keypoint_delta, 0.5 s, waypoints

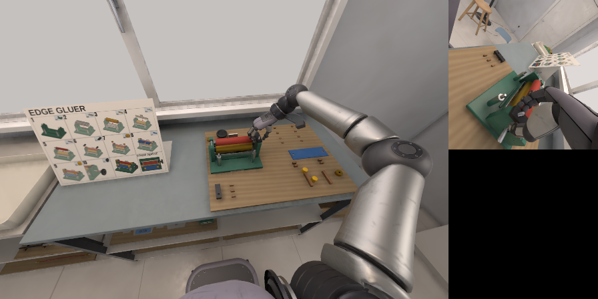R 140 426 433, 0 100 3, -99 1 -13, 29, tips 12 19 104, 19 60 105, 5 61 105, -8 35 50. Base. Head -8 49. Camera 1330, 0 75 66, 100 0 0

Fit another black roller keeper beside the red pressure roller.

R495473495504500500495500499t500497500i500503500m501502500r500499505 B500500500
